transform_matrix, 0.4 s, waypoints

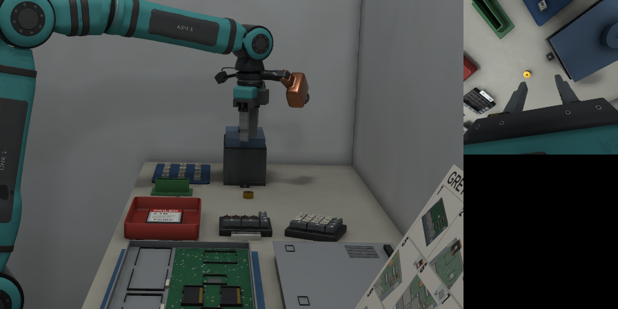R 678 180 145, 0 0 -100, 54 84 0, 56. Camera 226 -1626 501, 22 95 -21, 98 -22 2
matrix: -0.843 0.538 -0.001 0.678 0.538 0.843 0.001 0.180 0.001 0.000 -1.000 0.145; gripper: 0.056

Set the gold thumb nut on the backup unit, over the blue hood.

matrix: -0.984 -0.179 0.000 0.669 -0.179 0.984 0.000 0.131 0.000 0.000 -1.000 0.071
